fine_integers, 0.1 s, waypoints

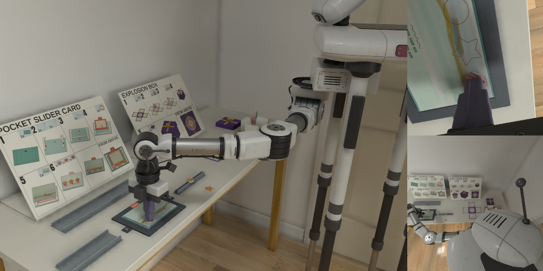R 688 480 828, 1 1 -100, -94 35 -1, 0. Base. Camera 356 1326 1451, 19 -91 -38, -98 -21 1
68838,47999,82829,-17815,25764,2,0,0,0,0

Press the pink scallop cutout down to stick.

68838,47996,82252,-18018,25665,-42,15,10,12,0
